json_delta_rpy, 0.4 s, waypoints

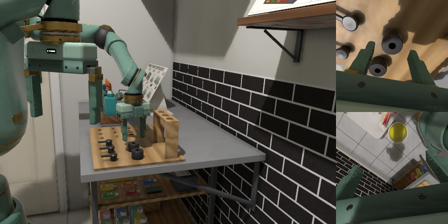R 385 -314 257, -1 0 -100, -94 34 0, 110. L 477 131 64, 1 -1 -100, 87 49 0, 58. Base. Camera 536 -784 375, 6 97 -23, 100 -6 3

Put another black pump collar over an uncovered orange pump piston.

{"right": {"position": {"x": -0.1, "y": 0.2, "z": 0.0}}, "left": {"position": {"x": 0.1, "y": 1.4, "z": -35.2}}}
